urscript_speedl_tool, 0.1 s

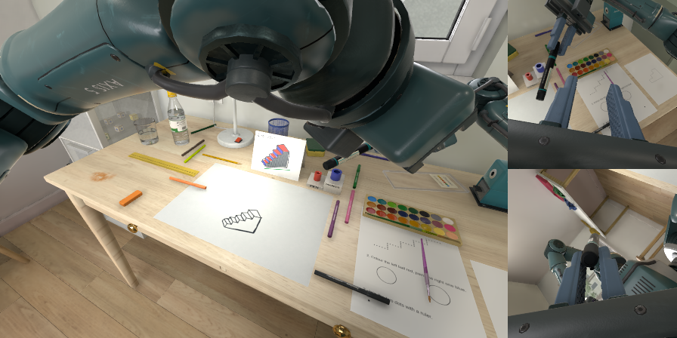R 240 194 372, -92 31 -24, 39 78 -49, 16. L 148 96 207, 70 51 50, 46 22 -86, 34. Base. Camera 440, 0 57 82, 100 0 0

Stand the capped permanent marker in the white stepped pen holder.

speedl(in_tool([0.155, -0.040, -0.010, -0.85, 0.85, -0.25]), a=5) # right
rq_move(255) # right
speedl(in_tool([0.000, 0.000, 0.000, 0.00, 0.00, 0.00]), a=5) # left
rq_move(176) # left
set_base([0.000, 0.000, 0.00])
